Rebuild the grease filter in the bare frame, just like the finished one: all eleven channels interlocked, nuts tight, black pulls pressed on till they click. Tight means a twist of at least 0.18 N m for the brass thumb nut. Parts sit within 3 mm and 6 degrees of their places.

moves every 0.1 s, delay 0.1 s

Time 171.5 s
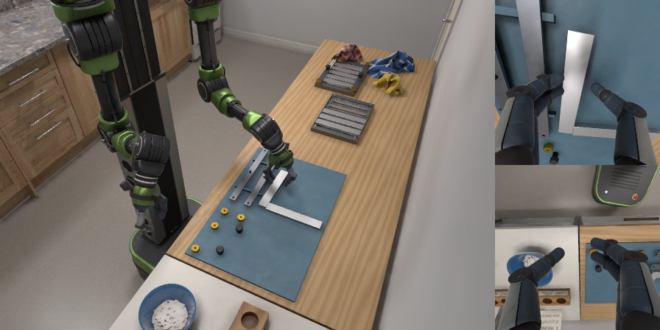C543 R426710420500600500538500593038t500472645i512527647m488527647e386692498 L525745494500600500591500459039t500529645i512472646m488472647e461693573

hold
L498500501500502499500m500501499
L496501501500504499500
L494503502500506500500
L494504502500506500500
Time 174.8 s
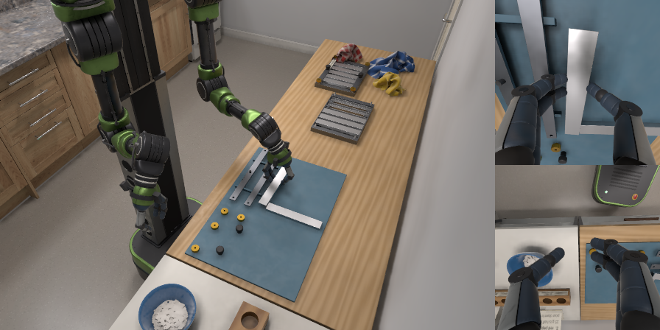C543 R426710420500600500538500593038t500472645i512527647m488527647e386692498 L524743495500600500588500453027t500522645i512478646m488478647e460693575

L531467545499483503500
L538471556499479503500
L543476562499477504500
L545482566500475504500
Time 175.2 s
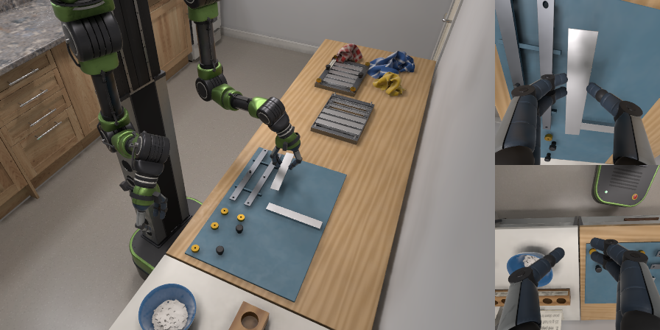C543 R426710420500600500538500593038t500472645i512527647m488527647e386692498 L532733507498600498594502466026t500522645i512478646m488478647e459693576

L547487568500474504500
L547492569500474504500
L548495570500474503500
L547498571500474504500
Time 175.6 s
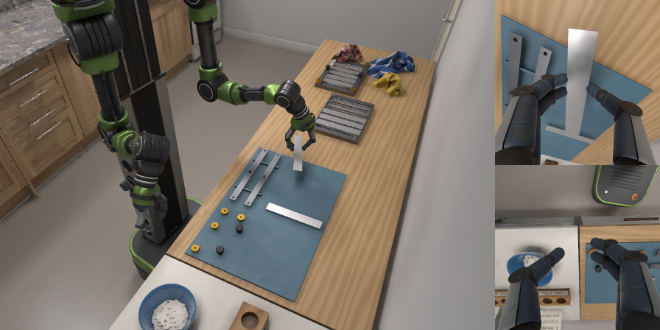C543 R426710421500600500538500593038t500472645i512527647m488527647e386692498 L546728527494600496600506493026t500522645i512478646m488478647e461693576

L548499570499474503500
L547500570499474504500
L548500570499474503500
L548500571500474504500
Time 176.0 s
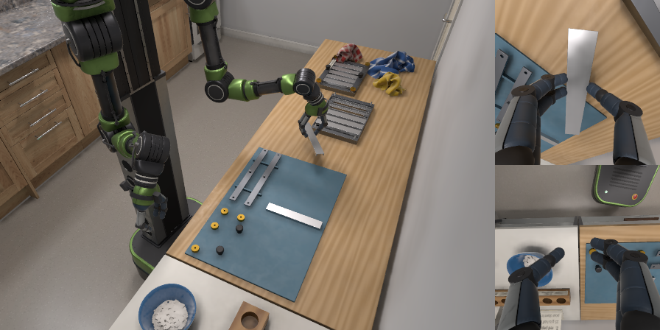C543 R426710421500600500538500593038t500472645i512527647m488527647e386692498 L561728549491599492597511520026t500522645i512478646m488478647e469692574

L548500571500474504500
R499500501 L548499571500473504500
L547500570500473503500
L547501570500474503500
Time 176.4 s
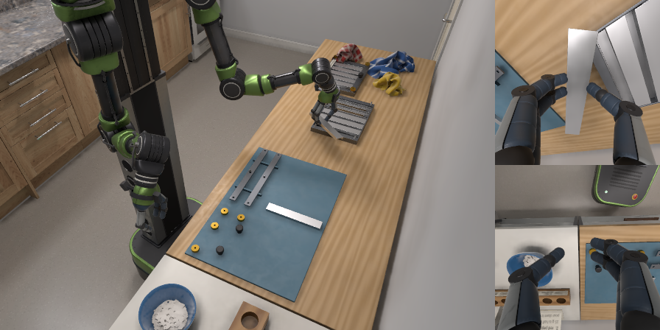C543 R426710421500600500538500593038t500472645i512527647m488527647e386692499 L576728570488599488587516546026t500522645i512478646m488478647e483689576

L547503570500474503500
L547506569500474503500
L546509568499474503500
L543514564500476503500
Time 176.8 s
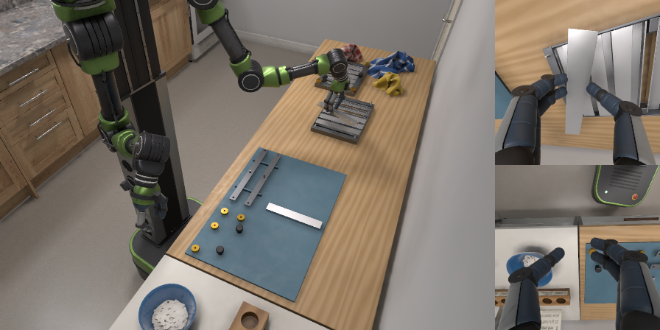C543 R426710421500600500538500593038t500472645i512527647m488527647e385692499 L591730591488598484571520568026t500522645i512478646m488478647e500683581

L538517558500478503500
L529520545500483502500
L521520533500488501500
L512517519500493500500
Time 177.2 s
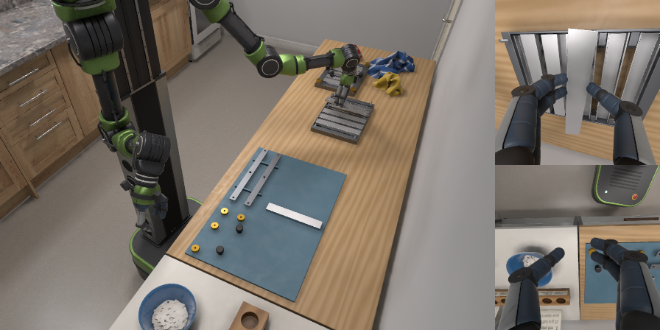C543 R427710421500600500538500593038t500472645i512527647m488527647e385692499 L605736611488597480550523584026t500522645i512478646m488478647e519669591

L505512509
L501507503
hold
hold
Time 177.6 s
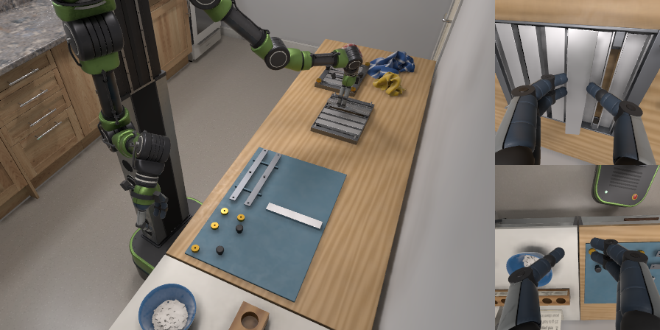C543 R427710421500600500538500593038t500472645i512527647m488527647e385692499 L607740615489597479546523586026t500522645i512478646m488478647e522666592

hold
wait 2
L498498499
L498498498
hold
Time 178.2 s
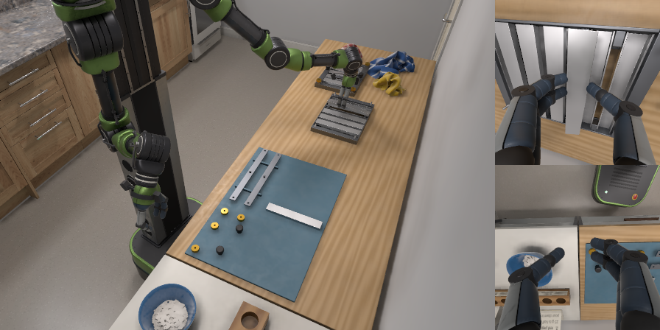C543 R427710421500600500538500593038t500472645i512527647m488527647e385692499 L607740615489597480546523586026t500522645i512478646m488478647e522666592

L498498499
hold
hold
L497500500499499497500
L496502501497499494500
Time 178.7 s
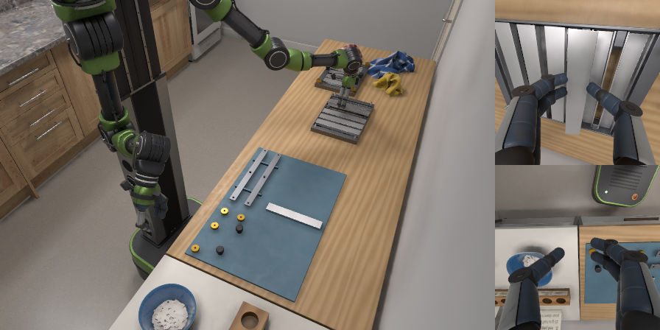C543 R427710421500600500538500593038t500472645i512527647m488527647e385692499 L607740614490597480546523586026t500522645i512478646m488478647e521666592

L496505501497499493500
L496505502497499494500
L496504501
L497503501
